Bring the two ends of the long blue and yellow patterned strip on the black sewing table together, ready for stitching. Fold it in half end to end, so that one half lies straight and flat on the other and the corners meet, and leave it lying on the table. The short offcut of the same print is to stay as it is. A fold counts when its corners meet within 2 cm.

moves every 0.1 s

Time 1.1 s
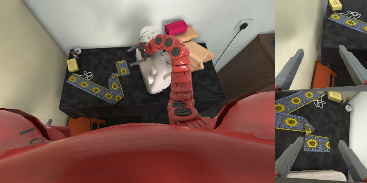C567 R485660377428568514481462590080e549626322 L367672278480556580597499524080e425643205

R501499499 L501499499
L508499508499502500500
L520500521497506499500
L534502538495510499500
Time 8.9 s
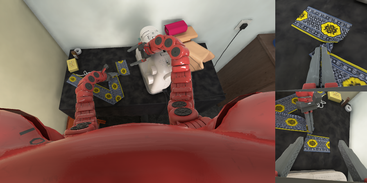C567 R485660377428568514481462590080e549626321 L455710378543571556579500439002e431652291

hold
L495492496500496500500
L491483492500492501500
L487471486500489501500
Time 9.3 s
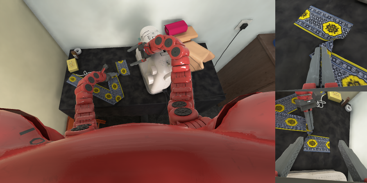C567 R485660376428568513481462590080e549626321 L453707376540572557582500443002e431652288

L484461480501487500500
L482454474501486499500
L480450469501485499500
L478449465500484499500
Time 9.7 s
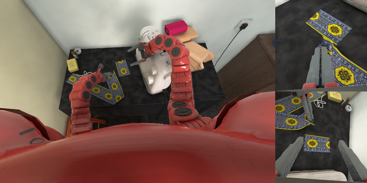C567 R485660376428568513481462590080e549626321 L447694369530572563590501456002e429651278

L477450462500484499500e502494464
L475451461500484499500e516497469
L472452461500484499500e529499476
L466453463500482499500
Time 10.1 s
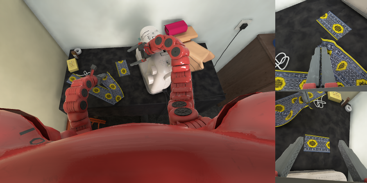C567 R485660377428568513481462590080e549626321 L440680357519571567596501471002e432650266

L462457466499481499500
L459464473499481499500
L460473479499483499500
L470483487499488499500
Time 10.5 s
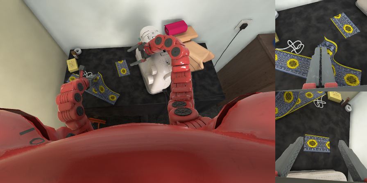C567 R485660377428568513481462590080e549626321 L428669349507572569599500489002e436648263

L482490493500493500500
hold
hold
L500498498500499500500
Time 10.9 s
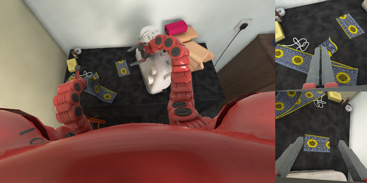C567 R485660377428568514481462590080e549626321 L425668348504572570600500493002e436647262

L500499499
hold
hold
L500499499
